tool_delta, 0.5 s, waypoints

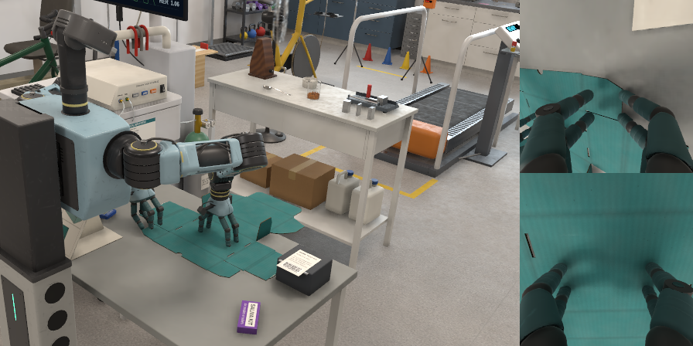R -70 951 1609, 0 100 0, -77 0 64, 105, tips 19 -61 131, 19 61 131, -19 61 131, -19 -61 131. L -293 944 1635, 33 90 -28, -69 43 58, 33, tips 19 24 131, 19 -25 131, -19 -25 131, -19 24 131. Base. Camera 968, 3 41 91, 100 -7 0

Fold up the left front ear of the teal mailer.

R500500501500500500501t500500500i500500500m500500500r500500500 L500494494501500499503t500502500i500500500m500500500r500501500 B500500500
